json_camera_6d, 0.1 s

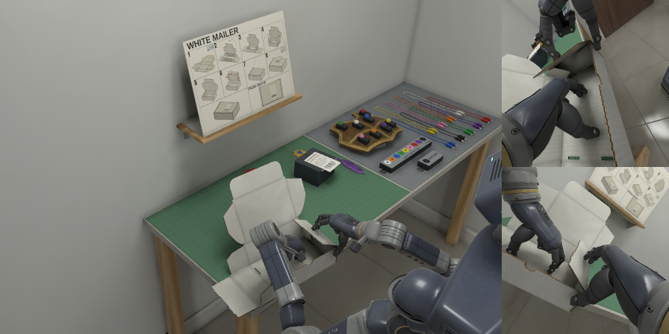R 231 222 1600, -37 58 73, -56 -76 32, 84, tips 15 -3 125, 24 97 126, 7 95 126, -10 40 66, -22 39 60. L 119 302 1597, -1 80 60, -63 46 -63, 78, tips 15 0 124, 24 -93 125, 6 -94 125, -10 -40 66, -21 -39 60. Base. Camera 1952, 1 -81 -58
{"right": {"position": [0.231, 0.222, 1.600], "rotation": [-0.741, 0.287, -0.608, -0.560, -0.763, 0.323], "gripper": 0.084, "thumb": [0.015, -0.003, 0.125], "index": [0.024, 0.097, 0.126], "middle": [0.007, 0.095, 0.126], "ring": [-0.010, 0.040, 0.066], "little": [-0.022, 0.039, 0.060]}, "left": {"position": [0.119, 0.302, 1.597], "rotation": [0.777, 0.385, -0.498, -0.630, 0.459, -0.626], "gripper": 0.078, "thumb": [0.015, 0.000, 0.124], "index": [0.024, -0.093, 0.125], "middle": [0.006, -0.094, 0.125], "ring": [-0.010, -0.040, 0.066], "little": [-0.021, -0.039, 0.060]}, "base": [0.000, 0.000, 0.000]}

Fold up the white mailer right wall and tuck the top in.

{"right": {"position": [0.232, 0.227, 1.606], "rotation": [-0.781, 0.292, -0.552, -0.551, -0.738, 0.389], "gripper": 0.066, "thumb": [0.015, 0.005, 0.126], "index": [0.023, 0.093, 0.126], "middle": [0.007, 0.093, 0.126], "ring": [-0.010, 0.040, 0.063], "little": [-0.021, 0.039, 0.057]}, "left": {"position": [0.120, 0.317, 1.605], "rotation": [0.777, 0.371, -0.509, -0.630, 0.463, -0.624], "gripper": 0.063, "thumb": [0.016, -0.010, 0.125], "index": [0.024, -0.093, 0.125], "middle": [0.007, -0.092, 0.127], "ring": [-0.010, -0.040, 0.066], "little": [-0.021, -0.039, 0.059]}, "base": [0.000, 0.000, 0.000]}
